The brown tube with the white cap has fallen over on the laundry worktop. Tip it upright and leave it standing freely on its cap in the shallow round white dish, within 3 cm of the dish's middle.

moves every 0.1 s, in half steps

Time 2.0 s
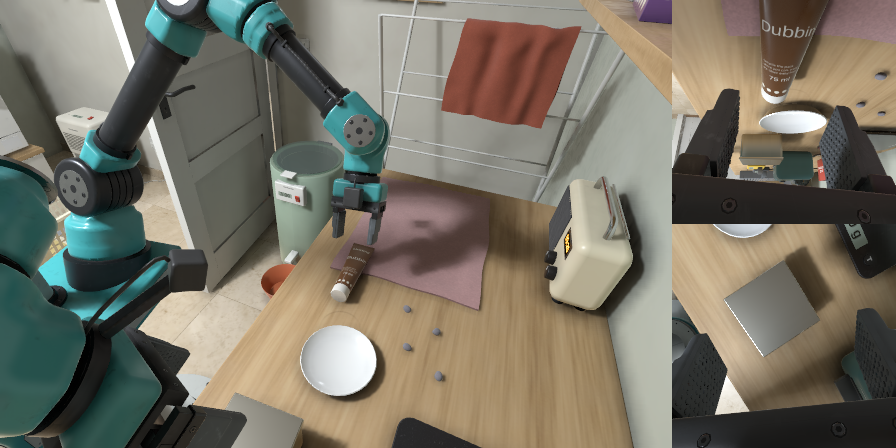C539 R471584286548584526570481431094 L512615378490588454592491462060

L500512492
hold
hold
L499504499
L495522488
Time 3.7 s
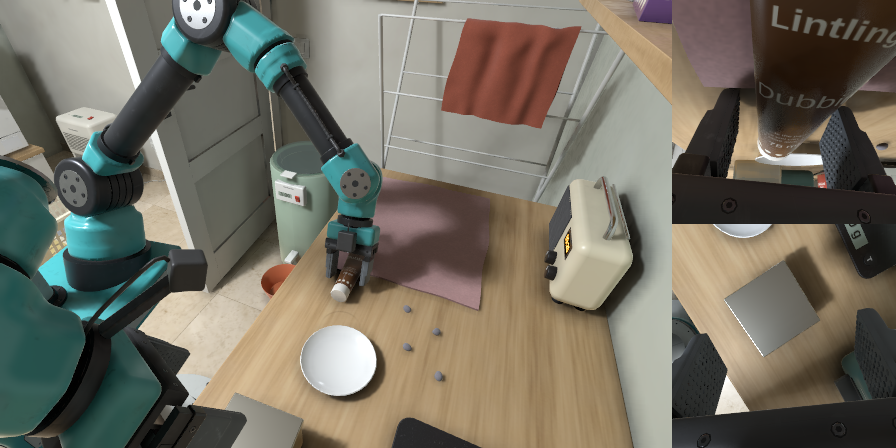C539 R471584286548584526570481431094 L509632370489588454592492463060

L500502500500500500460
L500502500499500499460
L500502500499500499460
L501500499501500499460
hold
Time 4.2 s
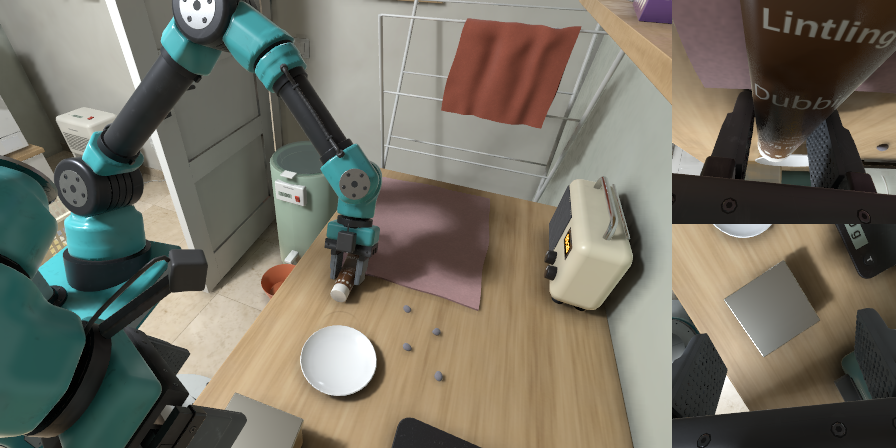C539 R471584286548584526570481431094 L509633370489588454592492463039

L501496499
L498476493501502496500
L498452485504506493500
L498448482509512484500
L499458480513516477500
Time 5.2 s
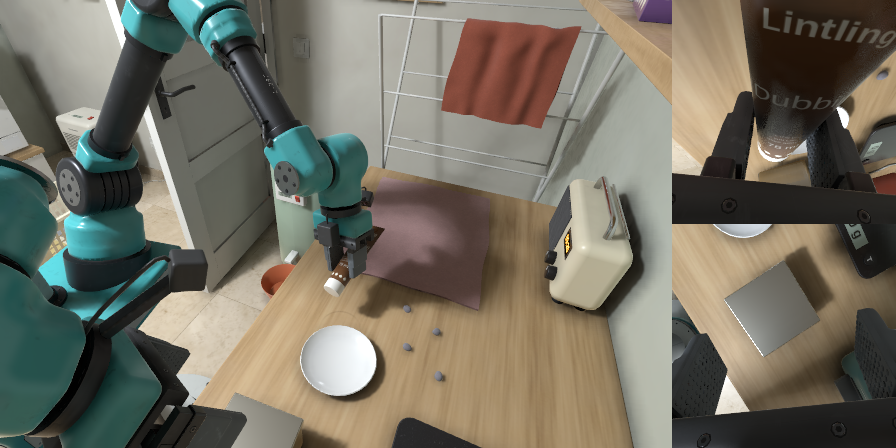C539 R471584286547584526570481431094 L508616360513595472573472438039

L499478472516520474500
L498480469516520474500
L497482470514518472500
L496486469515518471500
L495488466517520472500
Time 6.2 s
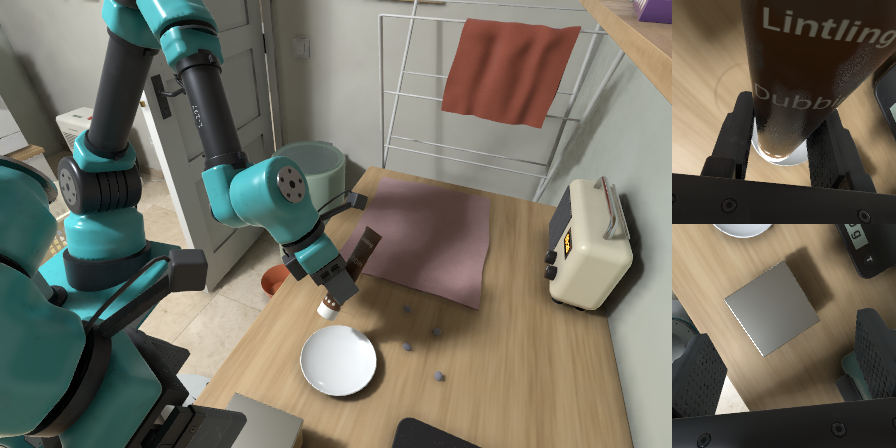C539 R471584286548584526570481431094 L506609342554583488528468409039

L498500469515520471500
L498502469514522472500
L497504470516520474500
L497506473516520474500
L497508473517520472500
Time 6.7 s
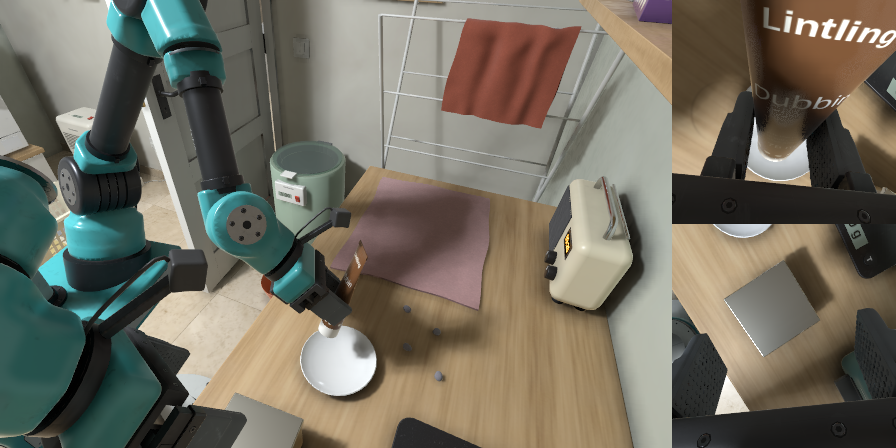C539 R471584286548584526570481431094 L505610334572568487503478402039

L500510476517520472500
L500512476514520472500
L499514480514520472500
L498516482516520474500
L499520483513516477500
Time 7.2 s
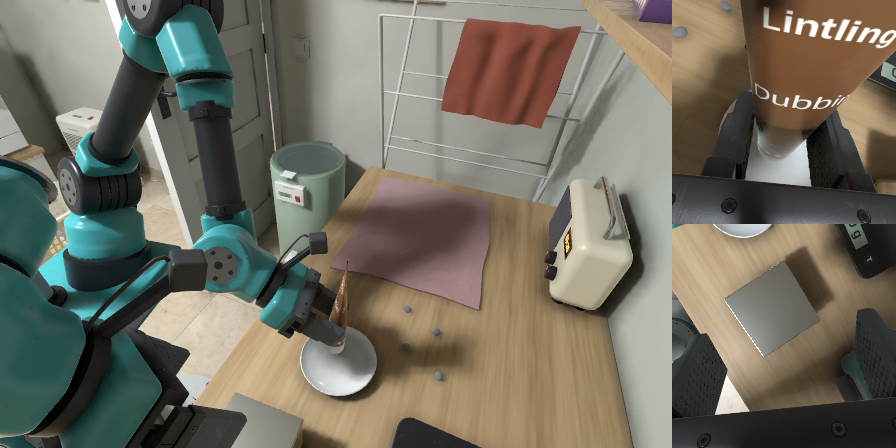C539 R471584286548584526570481431094 L504613328585550481481495402039

L499522486510512482500
L500516492507508490500
hold
hold
hold
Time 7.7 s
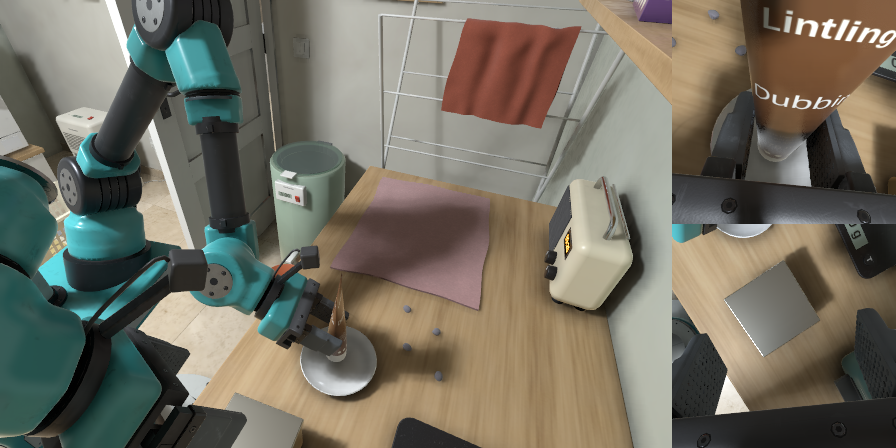C539 R471584286548584526570481431094 L504616327587545479476500403039

L503512497
L505522491501500499500
L505524494
L503520497
L501514499
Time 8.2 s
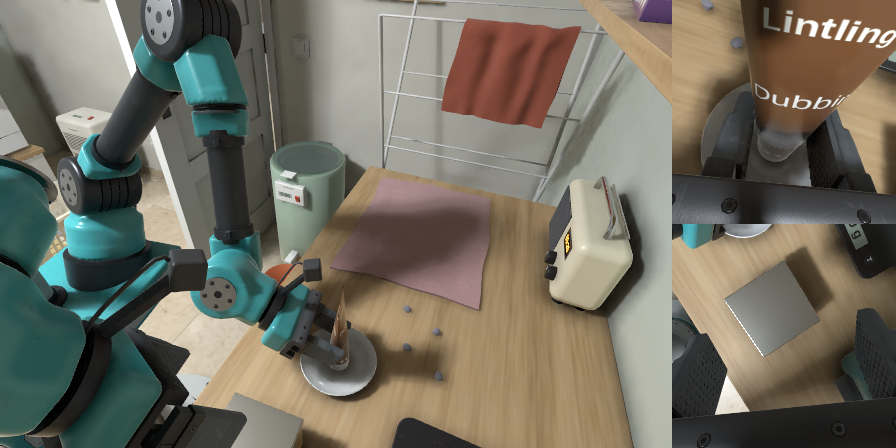C539 R471584286548584526570481431094 L505621326587544479477501403039

L499508499
hold
L500508500
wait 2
L500508500500500503534
hold
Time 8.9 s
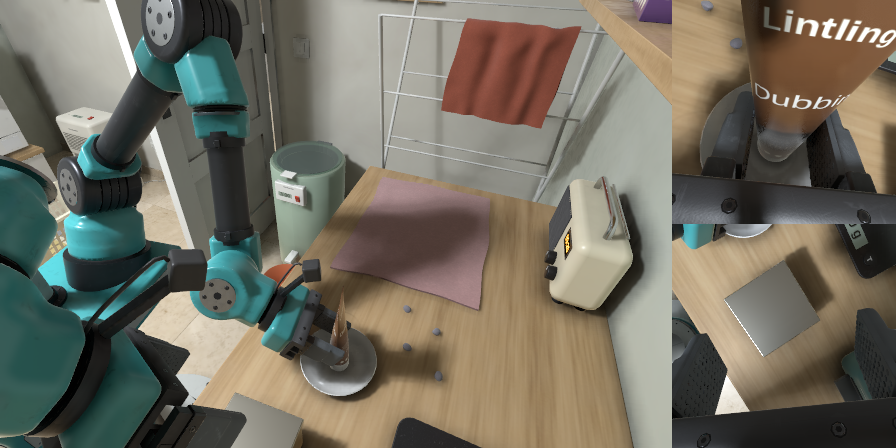C539 R471584286548584526570481431094 L505621326588544479477501403039

hold
L500502500500500500500
hold
hold
hold
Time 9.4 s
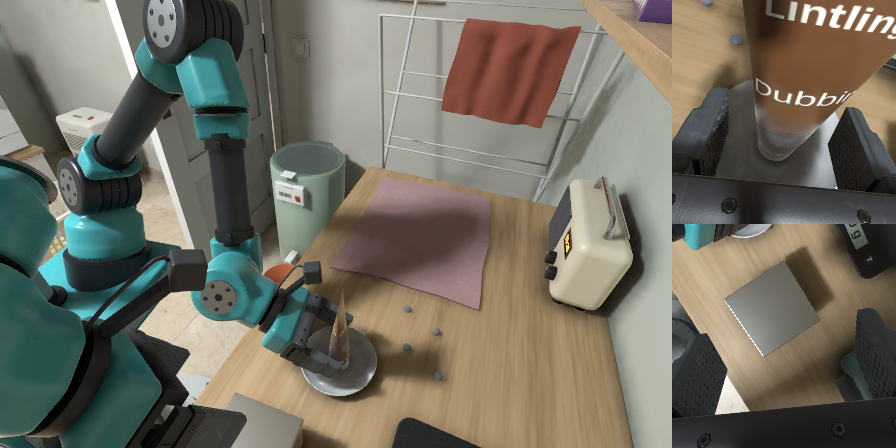C539 R471584286548584526570481431094 L505622326587544479477500403073

hold
L487492502
L468478506
L450462511
L438450515
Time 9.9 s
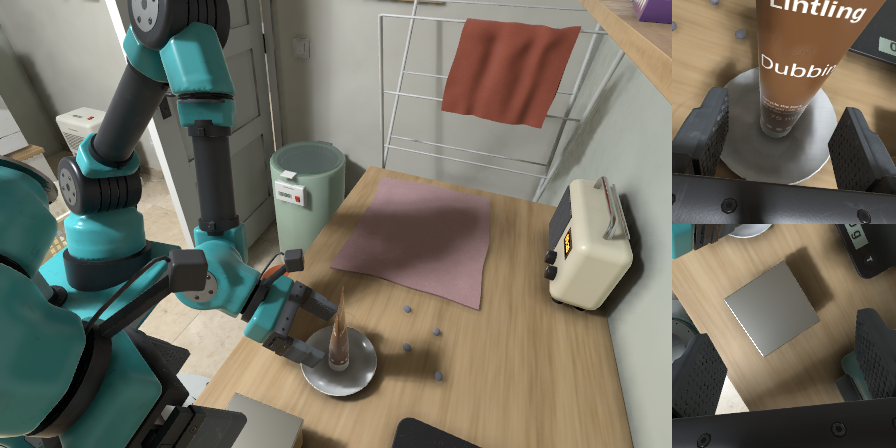C539 R471584286548584526570481431094 L497616328587544479476500403073

L431442516
L433440515
L440444513
L450454511
L466470507
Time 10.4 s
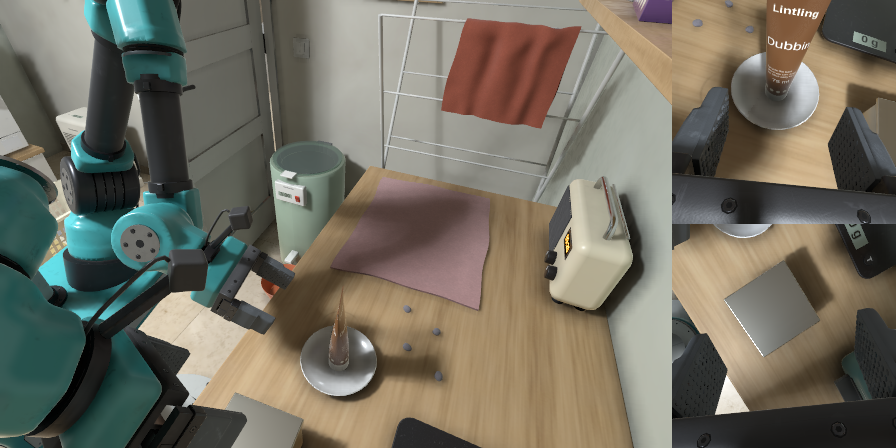C539 R471584286547584526570481431094 L481602331587544479476500403073

hold
L497498500
hold
hold
hold
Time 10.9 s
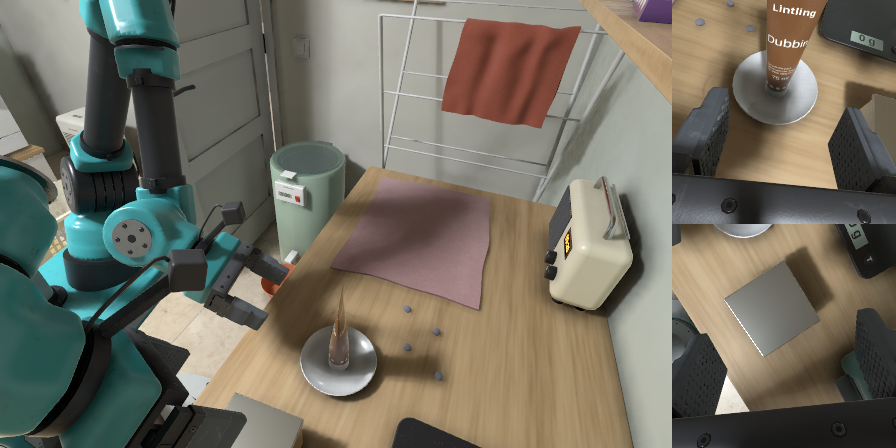C539 R471584286548584526570481431094 L480601332587544479477500403073

hold
hold
hold
hold
hold
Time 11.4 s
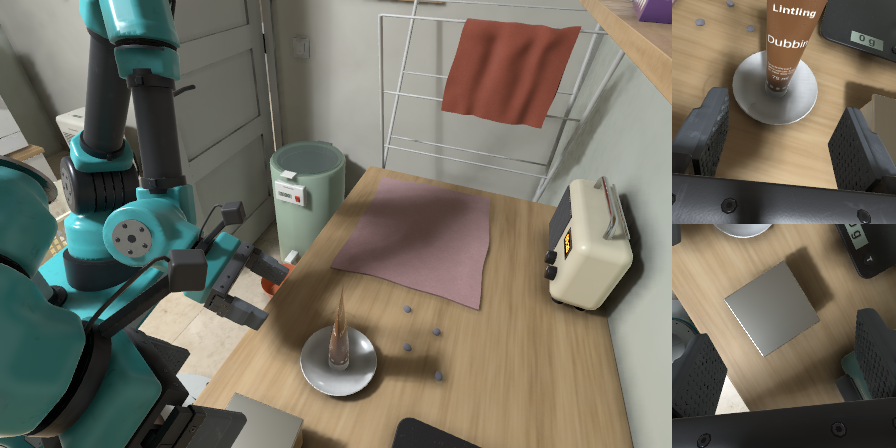C539 R471584286548584526570481431094 L480601332587544479477500403073

done
